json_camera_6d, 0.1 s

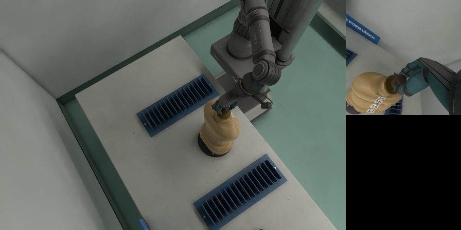R 182 -18 960, 7 36 93, -97 22 -2, 24, tips 12 20 104, 18 56 106, 3 57 106. Base. Camera 1302, -6 -36 -93
{"arm": {"position": [0.182, -0.018, 0.960], "rotation": [0.215, 0.905, -0.366, -0.974, 0.224, -0.018], "gripper": 0.024, "thumb": [0.012, 0.020, 0.104], "index": [0.018, 0.056, 0.106], "middle": [0.003, 0.057, 0.106]}, "base": [0.000, 0.000, 0.000]}

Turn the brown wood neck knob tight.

{"arm": {"position": [0.182, -0.019, 0.959], "rotation": [-0.309, 0.894, -0.323, -0.949, -0.269, 0.164], "gripper": 0.008, "thumb": [0.017, 0.047, 0.094], "index": [0.017, 0.036, 0.098], "middle": [0.004, 0.045, 0.102]}, "base": [0.000, 0.000, 0.000]}
